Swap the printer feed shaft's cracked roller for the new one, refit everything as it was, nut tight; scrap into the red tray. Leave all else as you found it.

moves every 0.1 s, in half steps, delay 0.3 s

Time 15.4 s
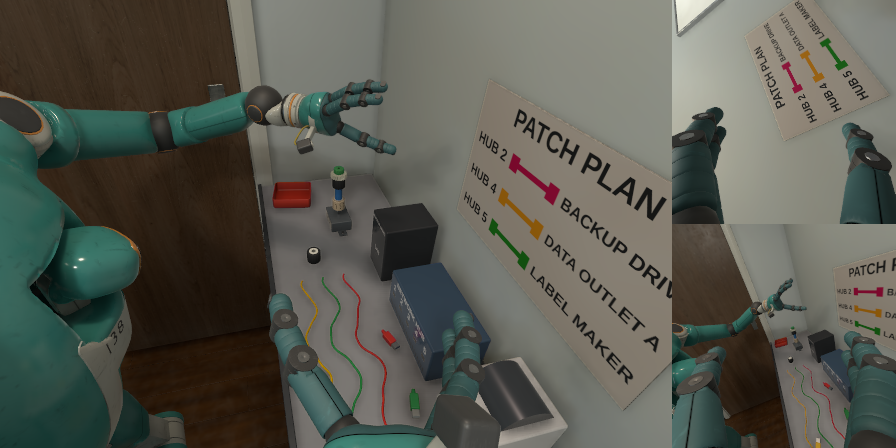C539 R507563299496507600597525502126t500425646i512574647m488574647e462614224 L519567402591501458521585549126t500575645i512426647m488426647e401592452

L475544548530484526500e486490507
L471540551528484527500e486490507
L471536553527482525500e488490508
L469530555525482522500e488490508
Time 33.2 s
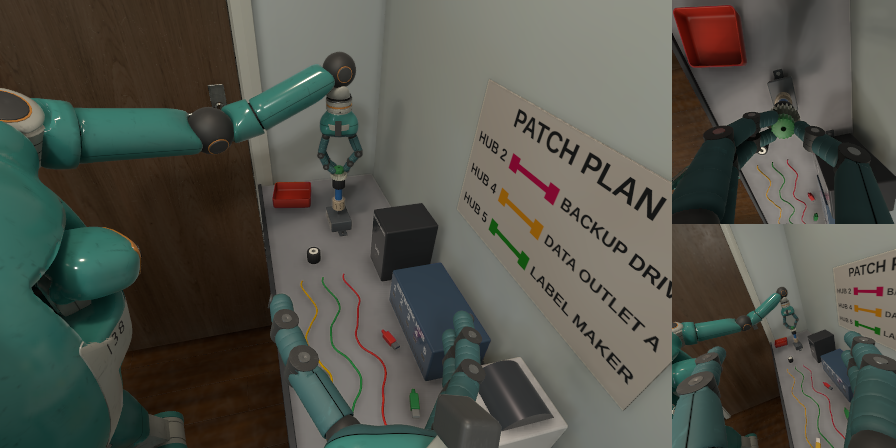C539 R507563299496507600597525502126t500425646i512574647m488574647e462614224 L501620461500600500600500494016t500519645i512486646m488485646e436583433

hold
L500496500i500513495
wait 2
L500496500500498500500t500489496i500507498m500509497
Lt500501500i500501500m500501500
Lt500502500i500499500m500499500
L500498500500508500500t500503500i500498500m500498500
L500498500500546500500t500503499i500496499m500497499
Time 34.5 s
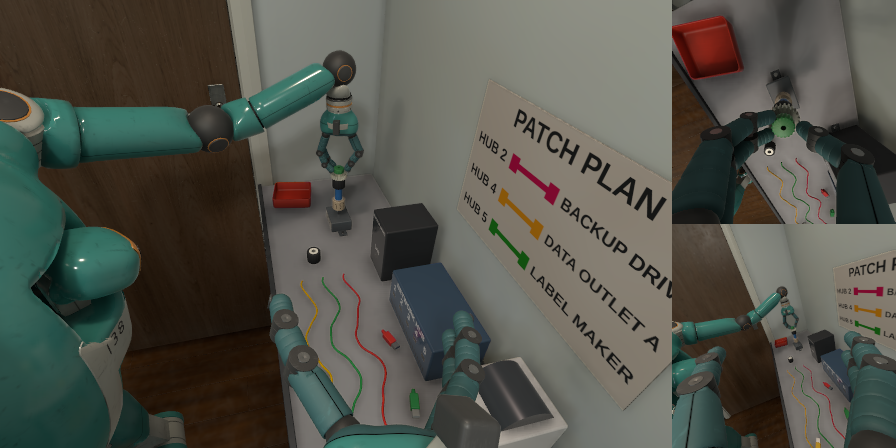C539 R507563299496507600597525502126t500425646i512574647m488574647e462614224 L501619461500600500596500472024t500523645i512482646m488481647e435582433

L500498500500608500500
L500498500500608500500
L500500500501608502500
L500500500501608502500
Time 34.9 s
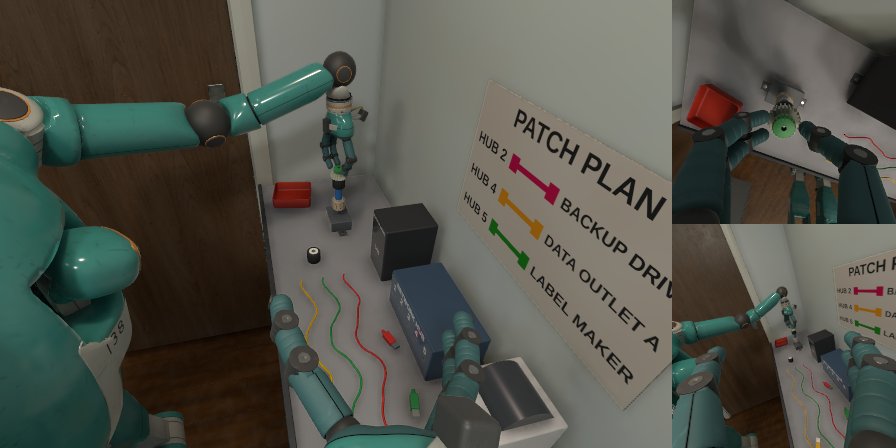C539 R507563299496507600597525502126t500425646i512574647m488574647e462614224 L501620461500600500547500412032t500525645i512476646m488476646e434580436

L500500500500610500500
L500500500500608500500
L500500500501608502500
L500498500501608502500
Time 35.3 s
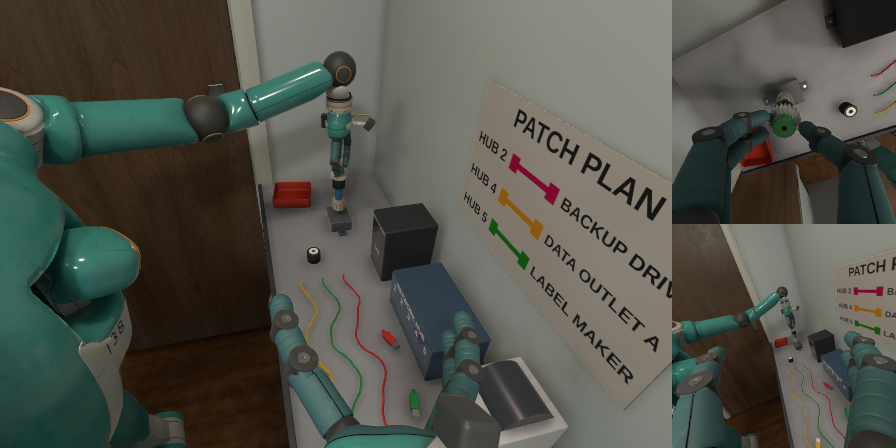C539 R507563299496507600597525502126t500425646i512574647m488574647e462614224 L501620461500600500469500405032t500525645i512476646m488476646e433578437

L500500500498608501500
L500500500498608501500
L500500500501608502500
L500500500501610502500
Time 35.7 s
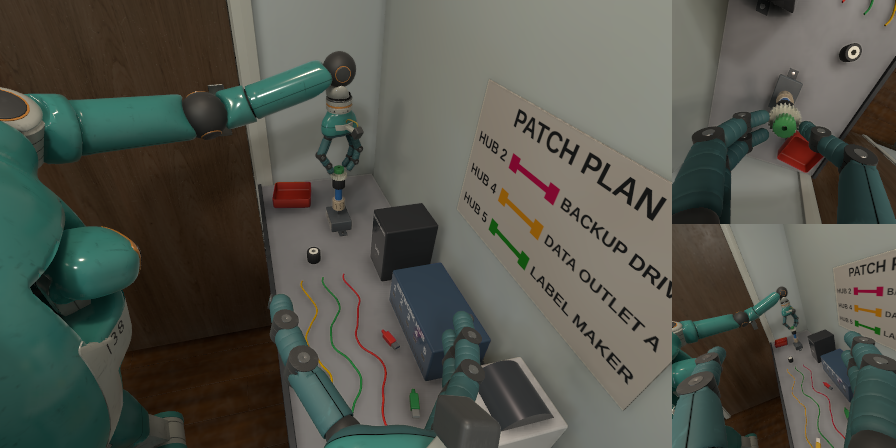C539 R507563299496507600597525502126t500425646i512574647m488574647e462614224 L501620461500600500410500456032t500525645i512476646m488476646e432577439

L500500500500610500500
L500498500500608500500e494486509
L500500500500608500500
L500498500500608500500
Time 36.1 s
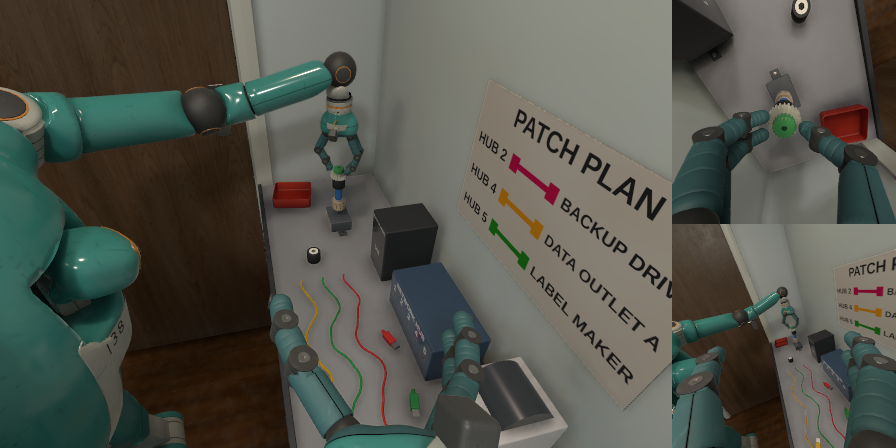C539 R507563299496507600597525502126t500425646i512574647m488574647e462614224 L501620461500600500406500534032t500525645i512476646m488476646e431575440

L500502500501610502500
L500500500501608502500
L500500500500608500500
L500500500500608500500
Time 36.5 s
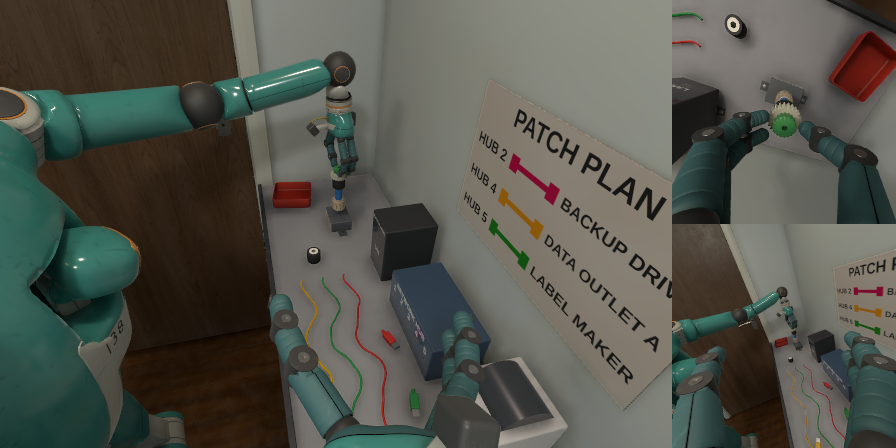C539 R507563299496507600597525502126t500425646i512574647m488574647e462614224 L501620461500600500469500595032t500525645i512476646m488476646e430573441

L500498500500608500500
L500498500501608502500
L500500500501602502500
L500500500500566500500
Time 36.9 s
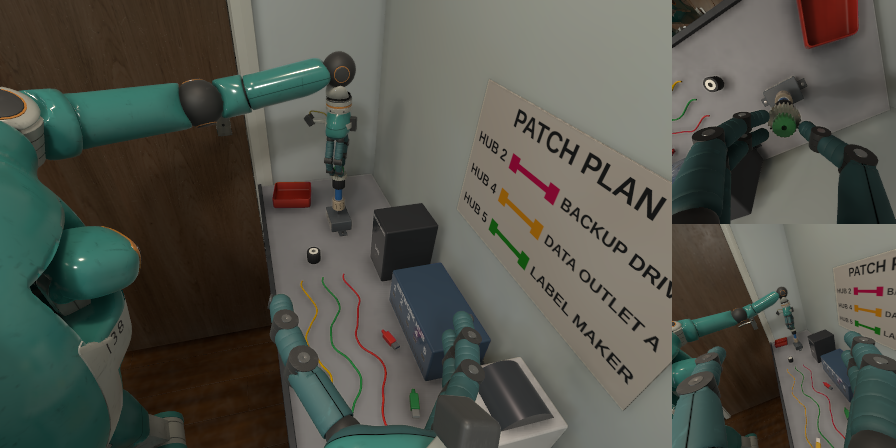C539 R507563299496507600597525502126t500425646i512574647m488574647e462614224 L501620461500600500546500589032t500525645i512476646m488476646e430571442

hold
hold
hold
hold
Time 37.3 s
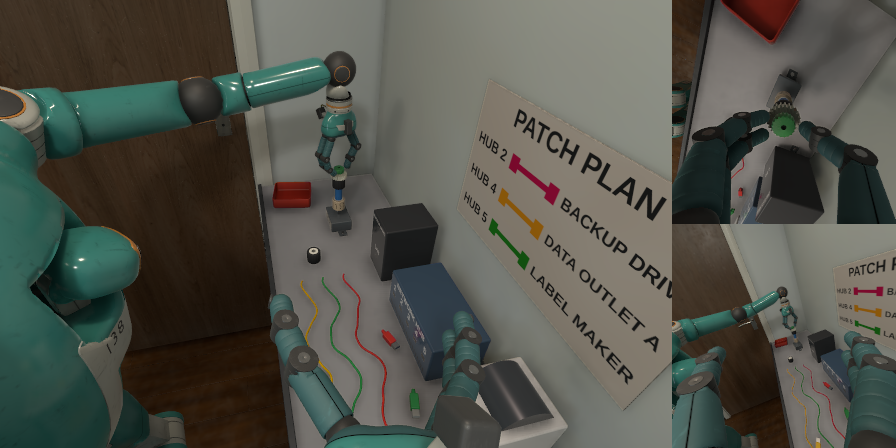C539 R507563299496507600597525502126t500425646i512574647m488574647e462614224 L501619461500600500583500556032t500525645i512476646m488476646e430571442

hold
L500502500
hold
L500502500
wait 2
Lt500496500i500504500m500505500
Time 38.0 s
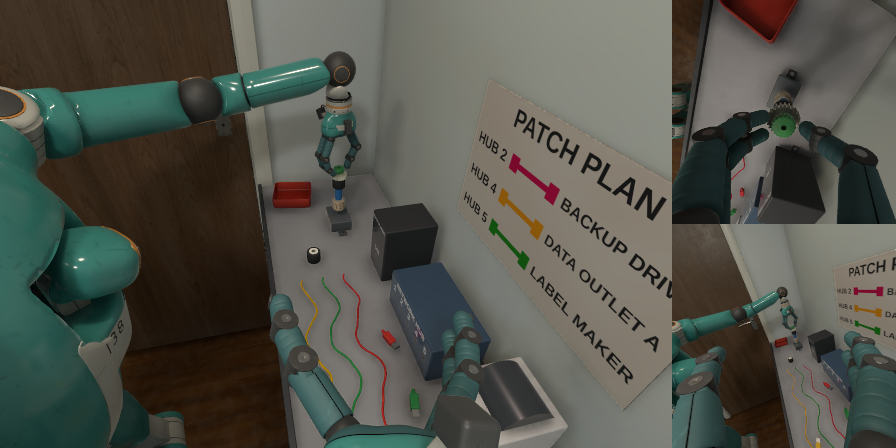C539 R507563299496507600597525502126t500425646i512574647m488574647e462614224 L501620461500600500583500556032t500525645i512476646m488476646e430571442

hold
Li500504500
Lt500496500i500504500m500505500
Li500504500m500505500
Lt500501500i500504500m500505500
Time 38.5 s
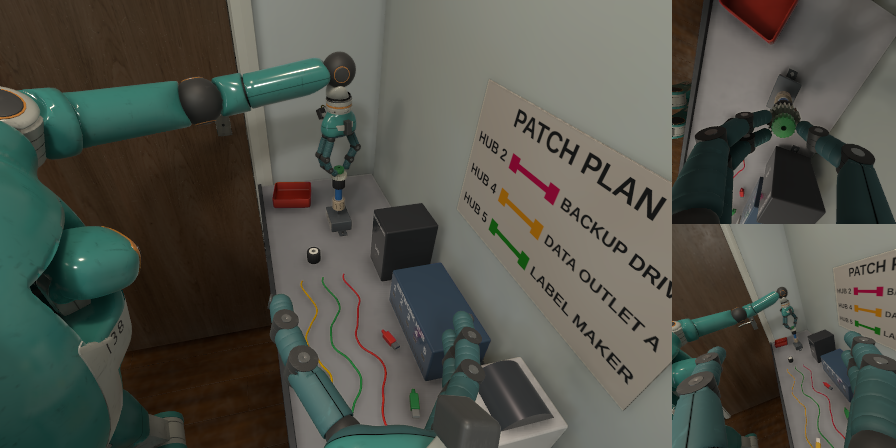C539 R507563299496507600597525502126t500425646i512574647m488574647e462614224 L501620461500600500583500556025t500522645i512480646m488480646e430571442

Lt500502500i500504500m500505500
L500500500500494500500t500497499i500501499m500502499
L500500500500456500500t500488496i500507497m500508497
L500500500500416500500t500480493i500513495m500513494
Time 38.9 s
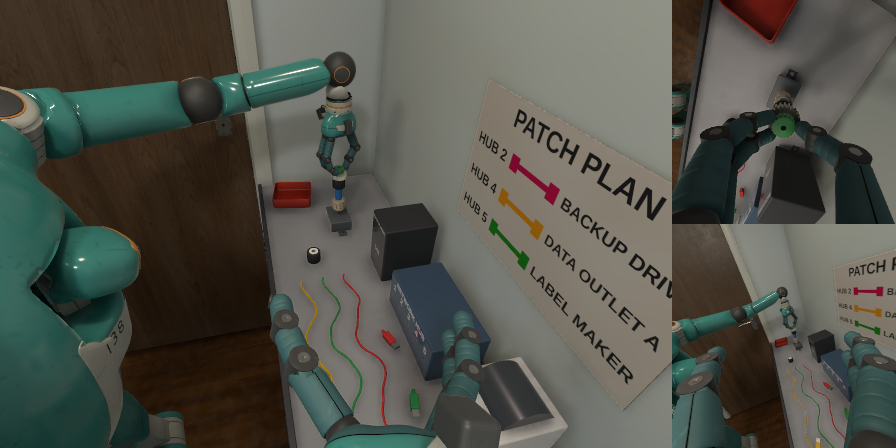C539 R507563299496507600597525502126t500425646i512574647m488574647e462614224 L501620461500600500583500556021t500521645i512483646m488484647e430571442

L500500500500396500500t500480491i500515494m500516493
L500500500500392500500t500480492
L500498500500392500500i500514495
L500498500499392498500e498500501
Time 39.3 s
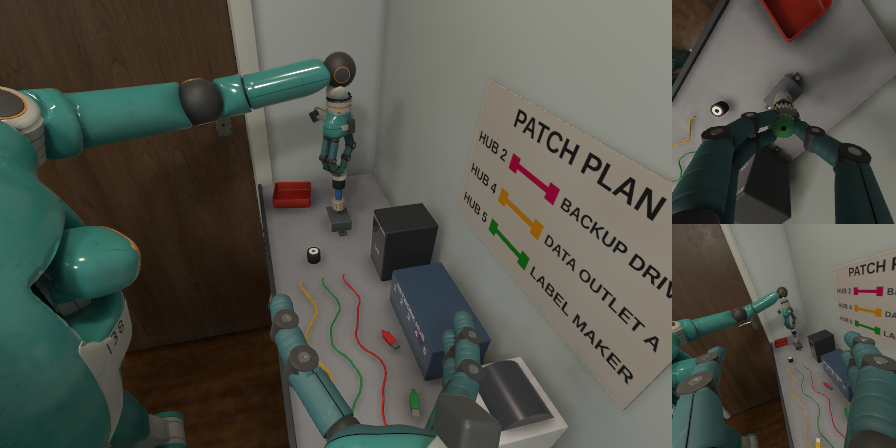C539 R507563299496507600597525502126t500425646i512574647m488574647e462614224 L501620461500600500553500585016t500518645i512485645m488485646e430571442

L500498500499390498500
L500498500500390500500
L502500499500390500500
L502500499499392498500
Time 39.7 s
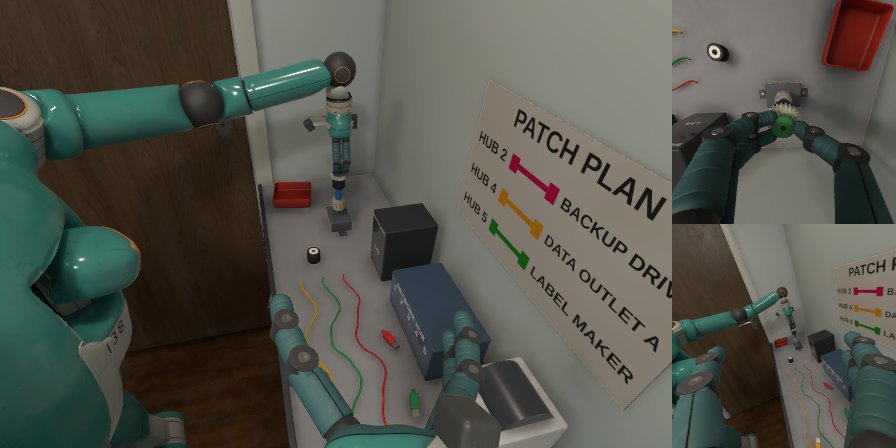C539 R507563299496507600597525502126t500425646i512574647m488574647e462614224 L501620462500600500476500597016t500518645i512485646m488485646e430572441

L502498499499392498500
L502498499500392500500
L502498499500392500500
L502498499502392499500
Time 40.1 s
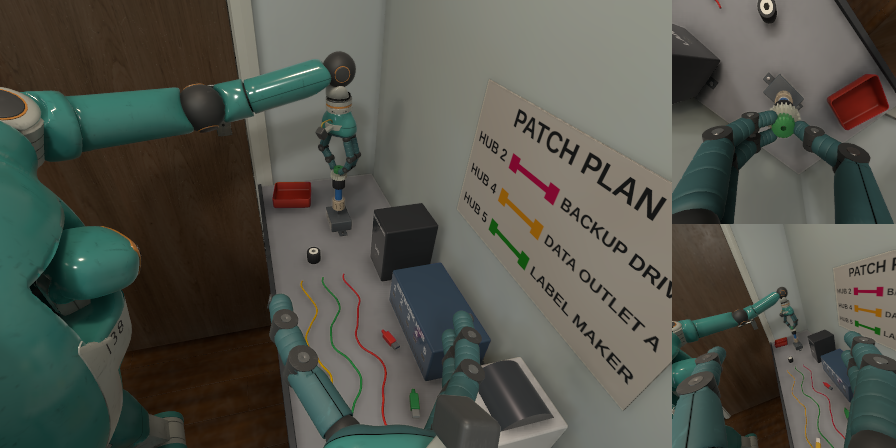C539 R507563299496507600597525502126t500425646i512574647m488574647e462614224 L501620462500600500413500550016t500518645i512485646m488486646e431574440

L502498499501390497500
L502498499499390498500
L503498501499392498500
L503498501500392500500
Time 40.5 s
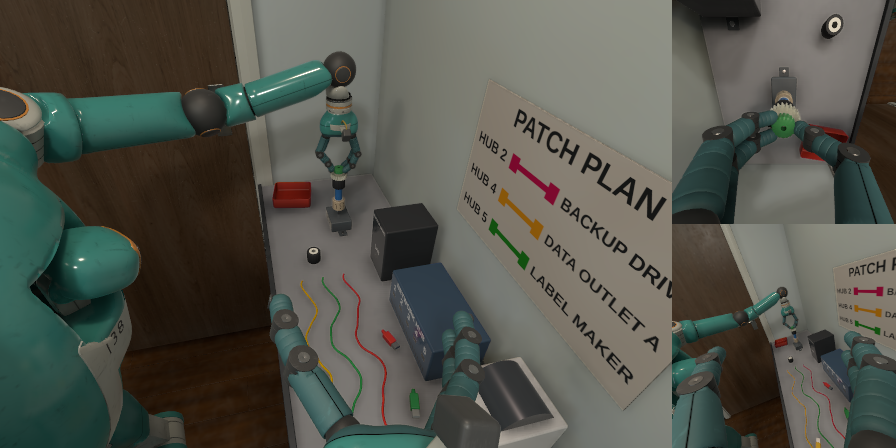C539 R507563299496507600597525502126t500425646i512574647m488574647e462614224 L501620461500600500404500472016t500518645i512485646m488486646e431576439

L503498501502392499500e503504498
L501498502502390499500
L501498502501392497500
L501498502499392498500
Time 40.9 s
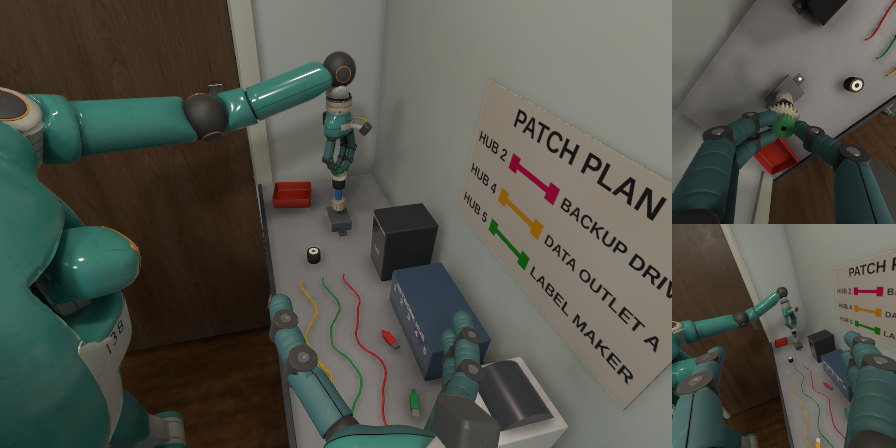C539 R507563299496507600597525502126t500425646i512574647m488574647e462614224 L501620461500600500462500407016t500518645i512485646m488486646e433578438

L501498502499390498500
L501496502500390500500
L501496502500392500500
L501494502500392500500
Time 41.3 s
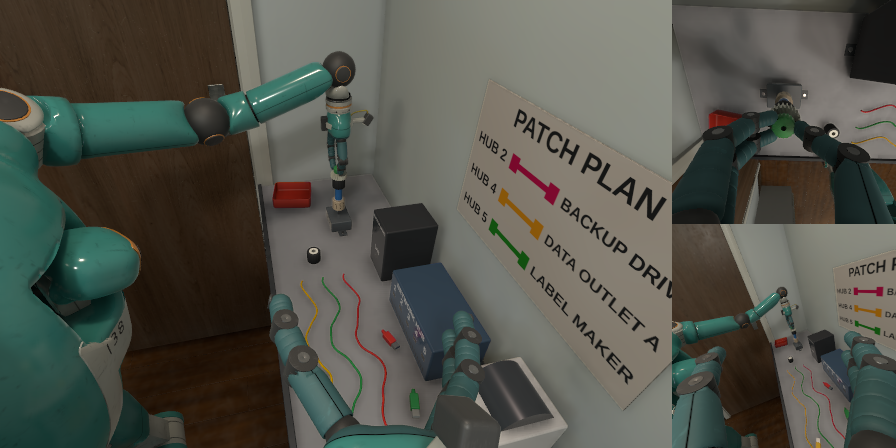C539 R507563299496507600597525502126t500425646i512574647m488574647e462614224 L501620461500600499531499405016t500518645i512485646m488486646e433580437

L501494502502390499500
L501492502502398499500e504500495
L501492502500436500500
hold
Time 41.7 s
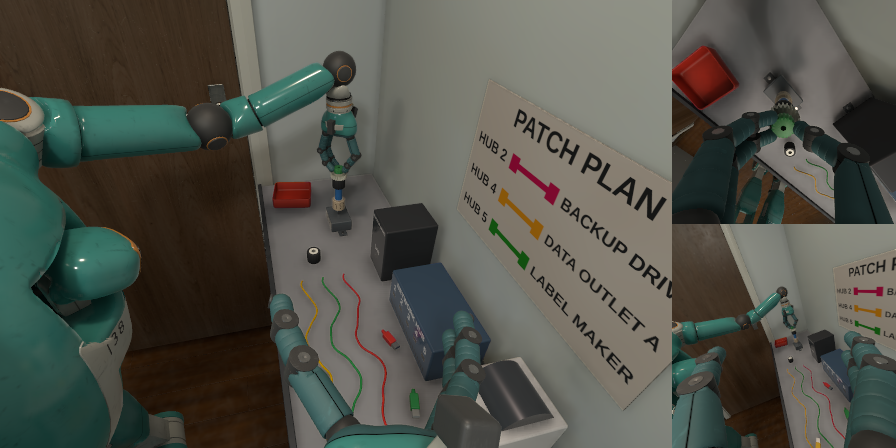C539 R507563299496507600597525502126t500425646i512574647m488574647e462614224 L501620461500600499590500457016t500518645i512485646m488485646e435581434

hold
L498494501502500499500
hold
hold
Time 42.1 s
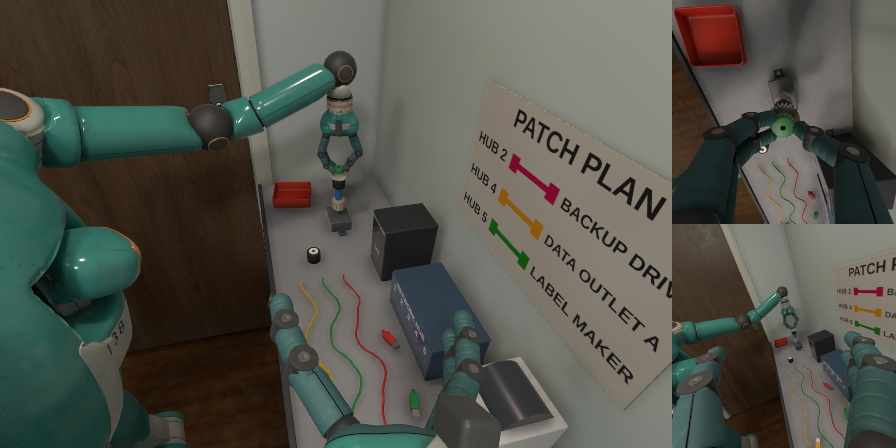C539 R507563299496507600597525502126t500425646i512574647m488574647e462614224 L501620461499600499600501494016t500518645i512485646m488485646e435581433

L498496501t500485494i500511496m500512496
L500500500t500495498i500504499m500504499
Lt500501500i500499500m500499500
L498500501500508500500t500502500i500498500m500498500
L500500500500546500500t500503500i500497500m500497500
L500500500500584500500t500504500i500496500m500496500
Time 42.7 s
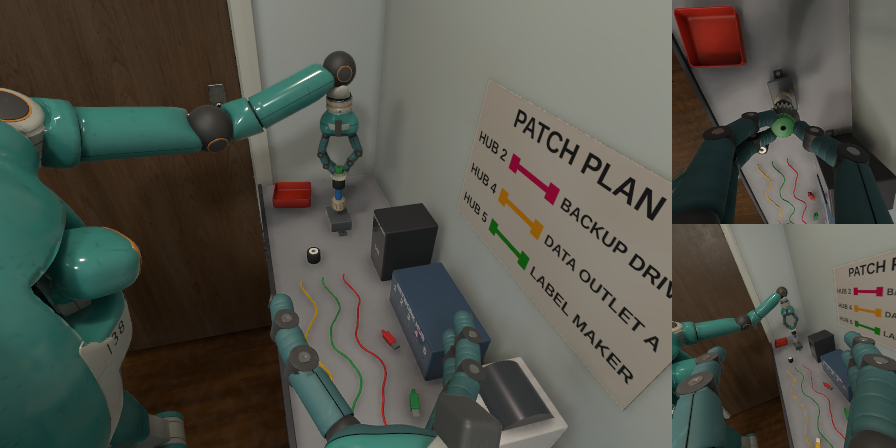C539 R507563299496507600597525502126t500425646i512574647m488574647e462614224 L501620461500600500600500494017t500519645i512484647m488484647e435582434

L500500500501604502500t500506500i500494500m500492500
L500502500501608502500t500503500
L500502500499608503500m500496500
L500500500498608501500
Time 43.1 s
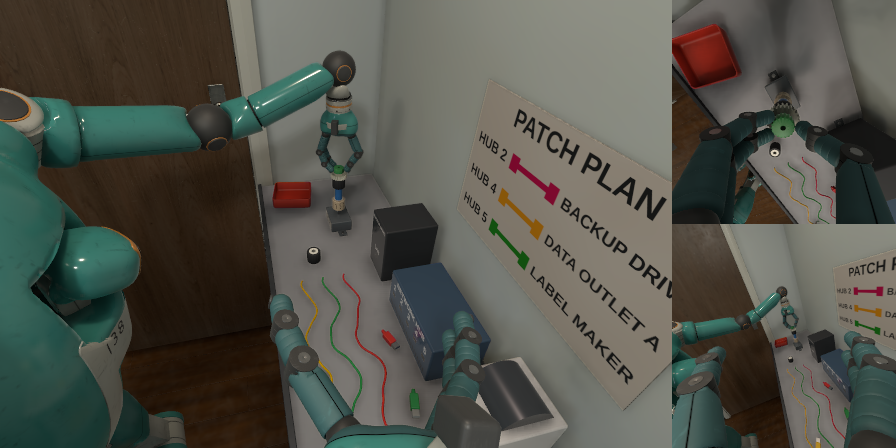C539 R507563299496507600597525502126t500425646i512574647m488574647e462614224 L501619461500600500593500463024t500522645i512481647m488481647e434581435

L500498500500610500500i500499500
L500498500500610500500
L500500500501610502500
L500500500500608500500
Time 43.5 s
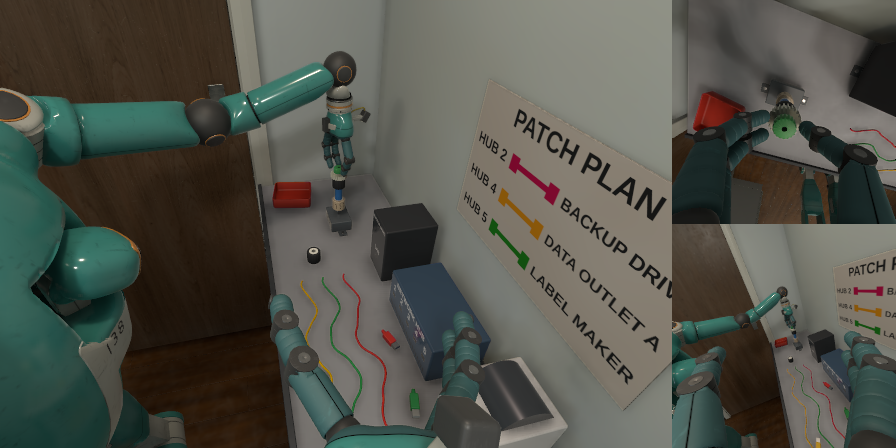C539 R507563299496507600597525502126t500425646i512574647m488574647e462614224 L501620461500600500538500407032t500525645i512476647m488475647e434579436

L500500500500608500500
L500500500500610500500
L500498500501610502500
L500498500501608502500
